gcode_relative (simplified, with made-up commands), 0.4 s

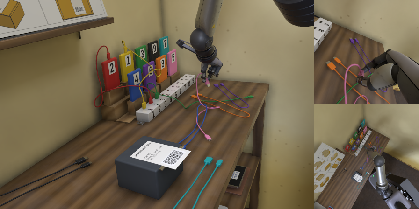R -169 -579 101, -1 -33 -94, -100 4 0, 3, tips 12 29 104, 13 51 105, 6 38 53, -8 36 47. Base. Camera 599 66 419, -59 -71 -38, -75 66 -8

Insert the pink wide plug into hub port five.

G91 G1 X11.1 Y-52.4 Z-1.5 A-12.6 B-0.3 C9.7 S0.0
